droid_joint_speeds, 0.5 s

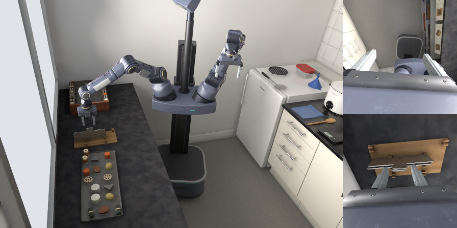R joints 21 49 -52 67 28 62 97, 416 -612 123, 0 0 -100, -31 95 0, 52. L joints -19 15 3 60 -21 111 15, 428 208 517, 0 0 -100, 0 -100 0, 110. Torso joints 563. Base. Camera 1940 -110 1248, -83 1 -56, -2 100 5

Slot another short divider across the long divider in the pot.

[0.07, 0.11, 0.06, 0.01, 0.05, -0.12, -0.03, 0.53, 0.00, 0.00, 0.00, 0.00, 0.00, 0.00, 0.00, 0.00, 0.000, 0.000, 0.000, 0.000]
